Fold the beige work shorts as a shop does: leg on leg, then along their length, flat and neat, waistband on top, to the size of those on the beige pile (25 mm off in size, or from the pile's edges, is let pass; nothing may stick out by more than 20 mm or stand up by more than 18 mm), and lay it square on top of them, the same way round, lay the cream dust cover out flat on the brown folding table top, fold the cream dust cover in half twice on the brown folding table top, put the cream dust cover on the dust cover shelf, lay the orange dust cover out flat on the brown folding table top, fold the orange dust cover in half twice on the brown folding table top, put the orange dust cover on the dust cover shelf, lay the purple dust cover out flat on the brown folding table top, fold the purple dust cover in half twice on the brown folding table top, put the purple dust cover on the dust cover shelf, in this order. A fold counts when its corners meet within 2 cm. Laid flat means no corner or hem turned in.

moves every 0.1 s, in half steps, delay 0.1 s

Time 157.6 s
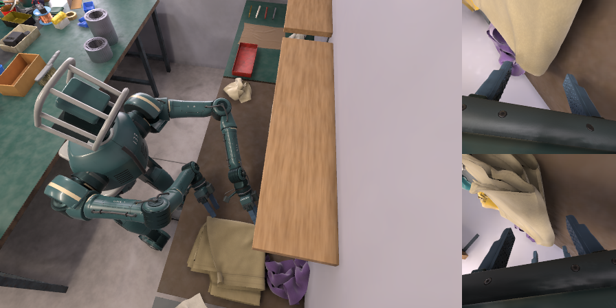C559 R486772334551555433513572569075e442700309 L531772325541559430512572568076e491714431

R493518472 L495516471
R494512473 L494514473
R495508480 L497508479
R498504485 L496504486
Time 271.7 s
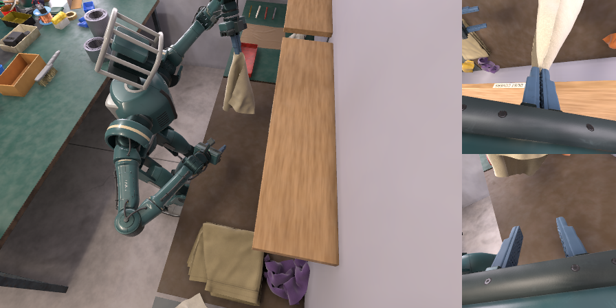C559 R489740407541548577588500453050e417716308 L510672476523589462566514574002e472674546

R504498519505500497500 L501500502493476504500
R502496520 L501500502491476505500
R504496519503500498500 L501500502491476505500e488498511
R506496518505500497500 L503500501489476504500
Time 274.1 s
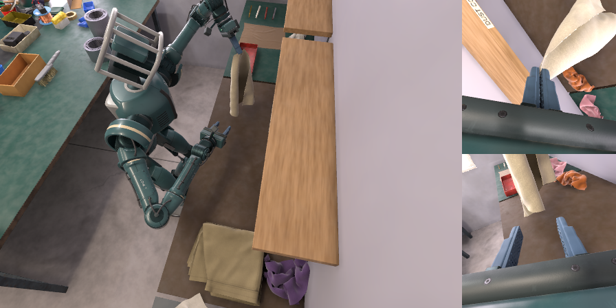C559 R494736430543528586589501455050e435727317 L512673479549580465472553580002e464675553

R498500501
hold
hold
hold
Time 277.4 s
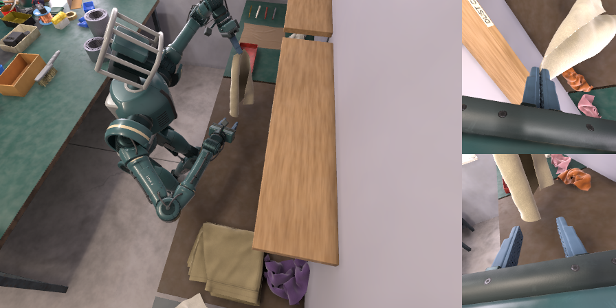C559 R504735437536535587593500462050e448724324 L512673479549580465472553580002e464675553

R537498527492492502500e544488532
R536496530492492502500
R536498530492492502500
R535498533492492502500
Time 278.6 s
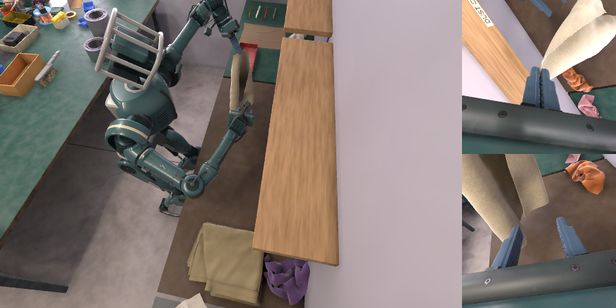C559 R520734452522548585597500475050e466720344 L512673479549580465472553580002e464675553

hold
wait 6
R498500504502496499490
R496500509504492500500
R495500515506488499500
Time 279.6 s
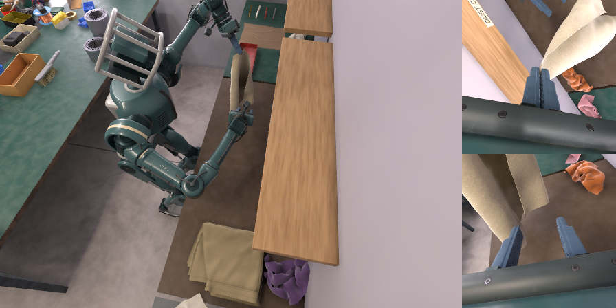C559 R519734453520547586597500477046e467722344 L512673479549580465472553580002e464675553

R492498518508486498500
R493500520509484499500
R493500520509484499500
R494502522509486499500
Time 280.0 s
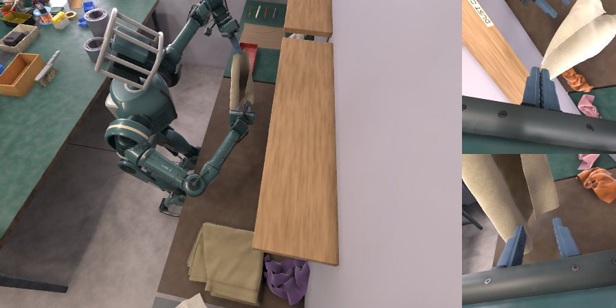C559 R518734456511541590599501488040e468727349 L512673479549580465472553580002e464675553

R496502525506490499500e509510523
R500506528e510502522
R503510529502498499500e510502522
R502512527e508506521
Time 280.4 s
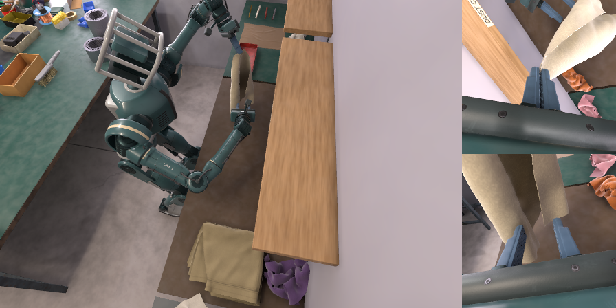C559 R517735462505538592600500494040e469729354 L512673479549580465472553580002e464675553

R502512524
R501508518
R502506511
R501502506
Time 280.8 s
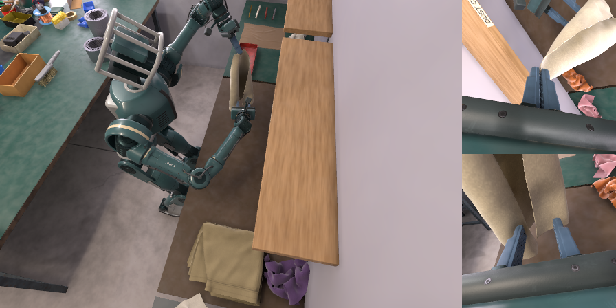C559 R518737467505537593600500494040e470730357 L512673479549580465472553580002e464675553

R499502503
hold
hold
hold
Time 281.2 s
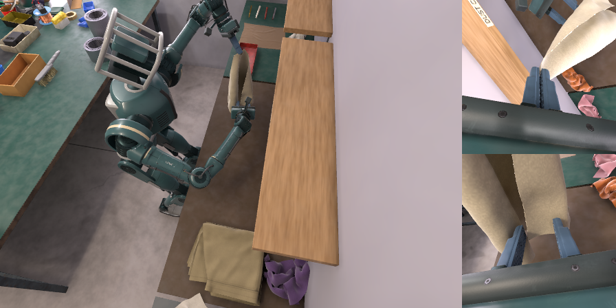C559 R518738467505538593600500494040e470730357 L512673479549580465472553580002e464675553

hold
hold
hold
hold
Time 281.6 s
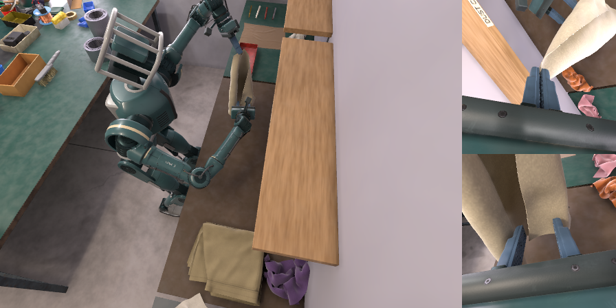C559 R518738467505538593600500494040e470730357 L512673479549580465472553580002e464675553

hold
hold
hold
hold
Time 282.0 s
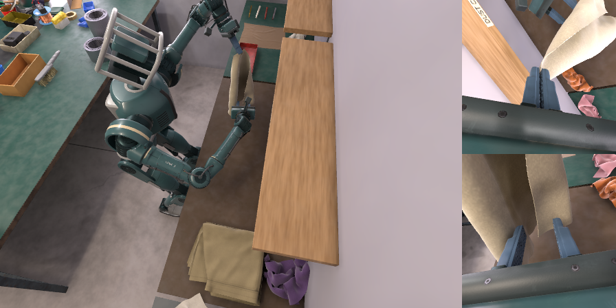C559 R518738467505538593600500494040e470730357 L512673479549580465472553580002e464675553

hold
hold
hold
hold
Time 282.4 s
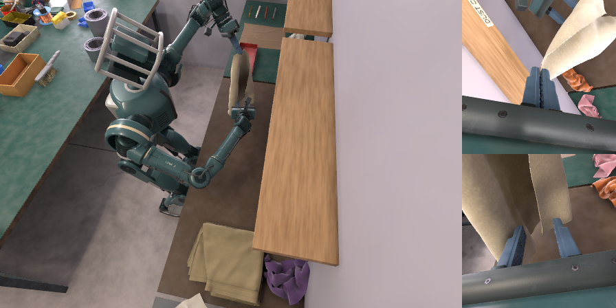C559 R518738467505538593600500494040e470730357 L512673479549580465472553580002e464675553

hold
hold
hold
hold
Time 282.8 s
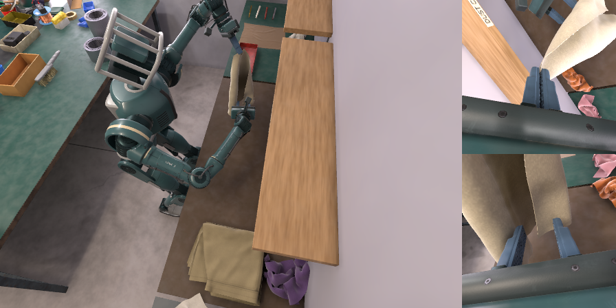C559 R518738467505538593600500494040e470730357 L512673479549580465472553580002e464675553

hold
hold
hold
hold
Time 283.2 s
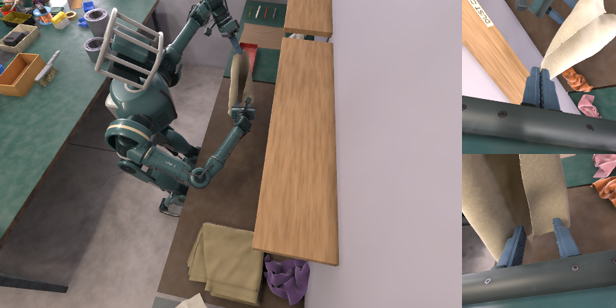C559 R518738467505538593600500494040e470730357 L512673479549580465472553580002e464675553

hold
hold
hold
hold
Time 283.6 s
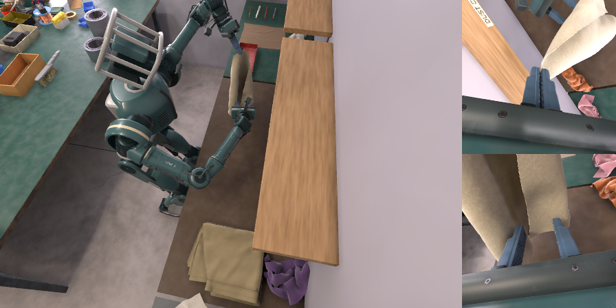C559 R518738467505538593600500494040e470730357 L512673479549580465472553580002e464675553

hold
hold
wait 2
R501500502500500500486
R499500503
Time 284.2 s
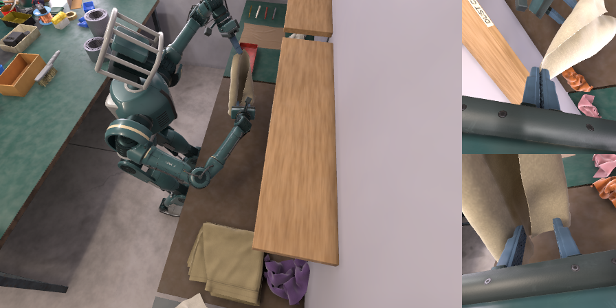C559 R518738467505538593600500494039e470730357 L512673479549580465472553580002e464675553

R499498503
R500500504
R500500504498502501500
hold
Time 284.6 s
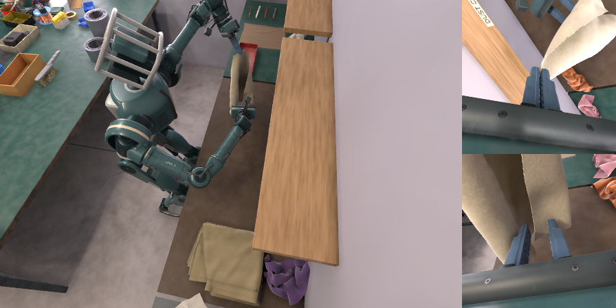C559 R518738468505538592600501494026e471729358 L512673479549580465472553580002e464675553

R499500503
R500502504
R500500504
R500500504
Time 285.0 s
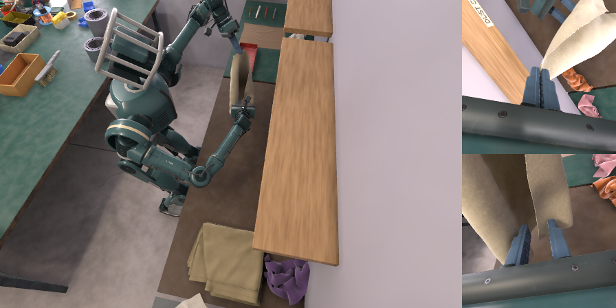C559 R518738469506538592600501494026e471729358 L512673479549580465472553580002e464675553

R500500504
hold
R499500503
hold
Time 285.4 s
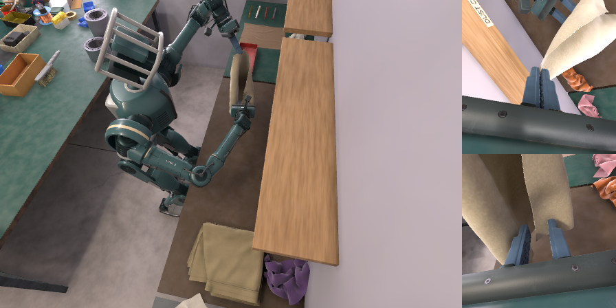C559 R518738470506538592600501493026e471729359 L512673479549580465472553580002e464675553

hold
hold
hold
hold
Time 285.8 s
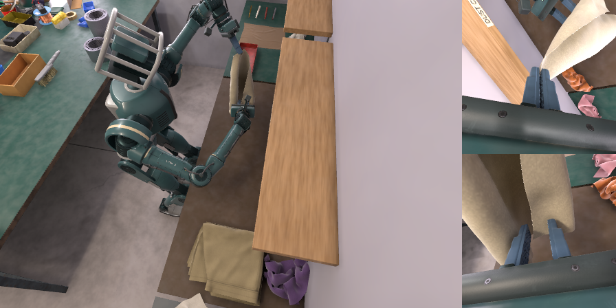C559 R517738470506538592600500494026e471729359 L512673479549580465472553580002e464675553

hold
hold
R500500500500502500497
hold
R500500500500502500497
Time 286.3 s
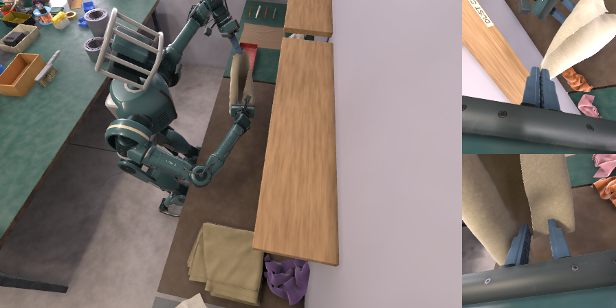C559 R517738470507538592600501493023e471729359 L512673479549580465472553580002e464675553

R503500501500504500497
R503500501500504500497
R502500499500502500497
R500500500500502500497
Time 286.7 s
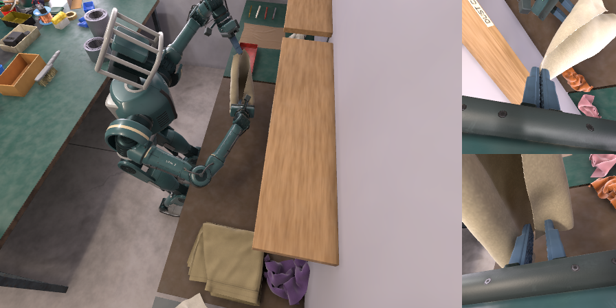C559 R518738470509538592600501491017e471729358 L512673479549580465472553580002e464675553

R500500500500504500497
R500500500500504500497
R502500499500502500497
R502500499500502500497
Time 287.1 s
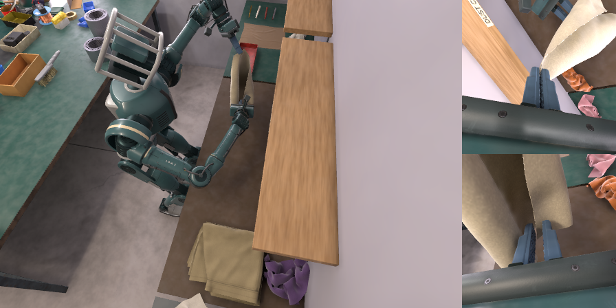C559 R518738470511538592599501488011e471728358 L512673479549580465472553580002e464675553

R503500501500504500500
R501500502500504500497
R500500500
R500500500500502500497
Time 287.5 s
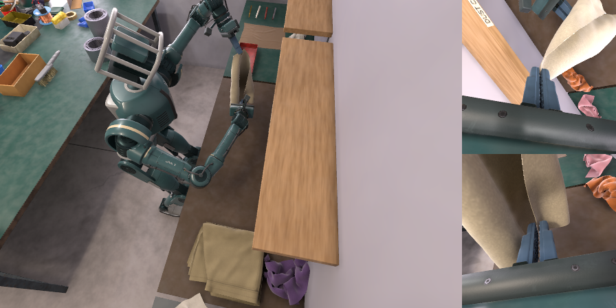C559 R518738470513538592599501486002e471728357 L512673479549580465472553580002e464675553

hold
R500500500500504500500
R500502500500504500506
hold
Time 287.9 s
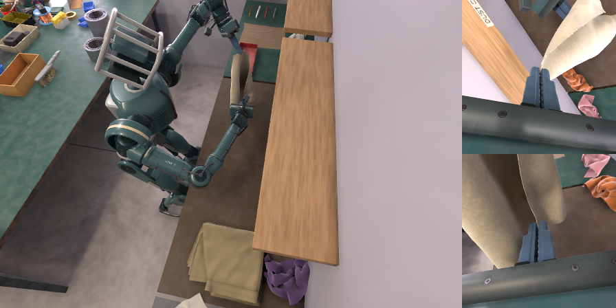C559 R518738470515538591599501484002e471727357 L512673479549580465472553580002e464675553

R503500501500502500500
R503500501500504500500
hold
hold
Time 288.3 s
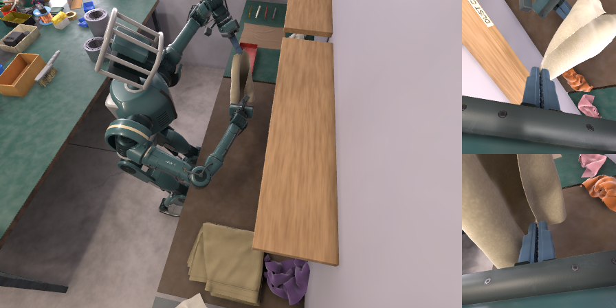C559 R519738470517538591598500482002e471727356 L512673479549580465472553580002e464675553

R500500500
hold
hold
hold
R497498495497502499500 L498500501502504499500
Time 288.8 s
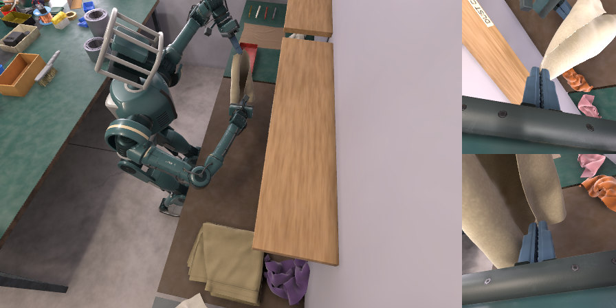C559 R519738470517538591598500482002e471727356 L512673479549580465472553580002e464675553

R496494489495502499500 L499500503503510498500
R493490481490500499500 L499498505507518496500
R490490475487500498500e499464478 L500498507510522494500
R487488473486500496500e498460476 L498500508511524496500
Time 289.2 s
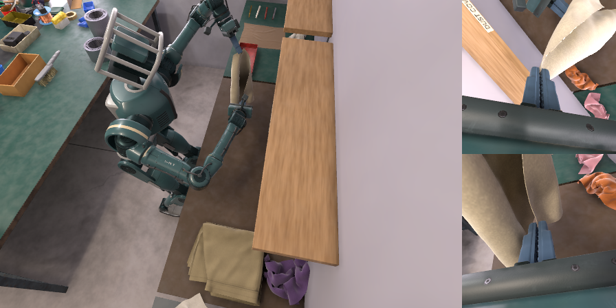C559 R517736466518544588598498481002e471721353 L512673480547580463483549585002e464676554

R486486471485502497500 L497500506511524496500
R484486472486502499500 L496500505511524496500
R487486473486500499500 L496500505510524494500
R487484473486500496500 L496500505510524494500
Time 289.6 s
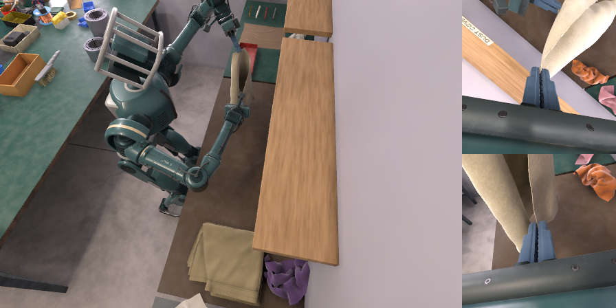C559 R514733460520553583598494481002e470714348 L511673481543582462501542591002e464677554

R486482471486500496500 L496500505511524496500
R484484472486500499500 L495500503513524495500
R484484472486502499500 L496500500512524493500
R483482471486502496500 L494500501510524494500
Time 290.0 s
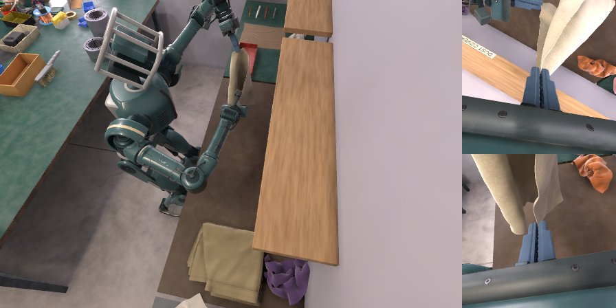C559 R511729454522561577598490481002e468707344 L510673481539584462519533592002e465677554

R483482471486500496500 L494500501511524496500
R483484471486500499500 L494500501510524494500
R484484472486502499500e489460488 L496502500509522492500
R481482472485502497500e489460488 L494504501509522492500e497500502
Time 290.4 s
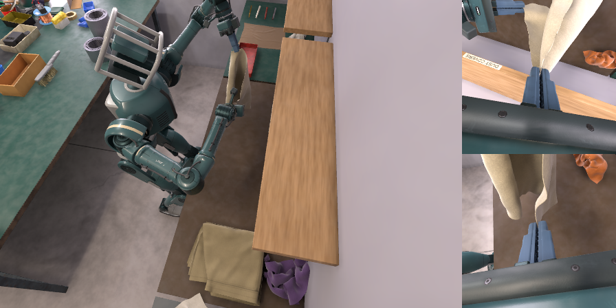C559 R507726447524568570597486481002e466700340 L509673482536585461537525589002e466678553

R481482472483502498500 L493502500509524492500
R482480469484504500500 L491502496507524492500
R483482471484504500500 L491508496507524492500
R480480470486502499500 L491506496508524491500
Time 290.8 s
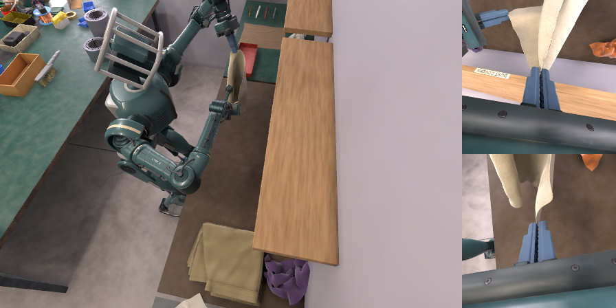C559 R503721441526576560596482480002e463693338 L507674481534585460554517582002e465678554

R479480468485502497500 L488506495508524491500
R479478468485504497500 L487508494508524491500
R480478470484504500500 L488510495508524491500
R480480470484502500500 L486510496507524492500
